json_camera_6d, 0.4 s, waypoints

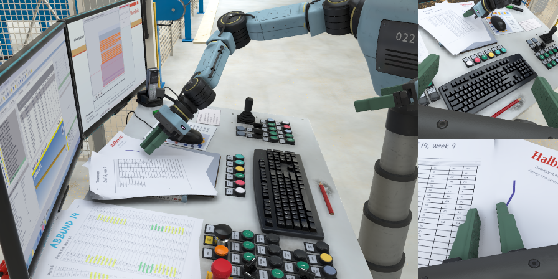R -170 22 1159, -69 72 -4, -48 -42 77, 21. L 315 -77 796, -69 10 72, 68 -27 68, 110. Camera 578, -1 -90 -43
{"right": {"position": [-0.170, 0.022, 1.159], "rotation": [-0.539, -0.553, -0.635, -0.482, -0.416, 0.771], "gripper": 0.021}, "left": {"position": [0.315, -0.077, 0.796], "rotation": [-0.262, -0.958, -0.118, 0.677, -0.270, 0.684], "gripper": 0.110}}

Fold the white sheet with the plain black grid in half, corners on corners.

{"right": {"position": [-0.172, 0.029, 1.161], "rotation": [-0.539, -0.554, -0.635, -0.483, -0.415, 0.771], "gripper": 0.021}, "left": {"position": [0.315, -0.077, 0.797], "rotation": [-0.262, -0.958, -0.118, 0.678, -0.270, 0.684], "gripper": 0.110}}
